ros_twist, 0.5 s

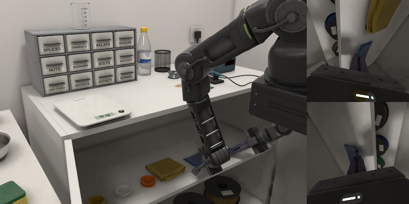R 472 -187 481, 69 27 -67, -69 1 -72, 5. L 473 0 482, 65 -45 -62, 69 0 72, 5. Camera -247 758 1130, 77 -53 -34, -57 -82 0

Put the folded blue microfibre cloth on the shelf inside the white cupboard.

right_twist: {linear: {x: 0.000, y: 0.000, z: 0.000}, angular: {x: 0.00, y: 0.00, z: 0.00}}
right_gripper: {position: 0.032}
left_twist: {linear: {x: 0.000, y: 0.000, z: 0.000}, angular: {x: 0.00, y: 0.00, z: 0.00}}
left_gripper: {position: 0.032}
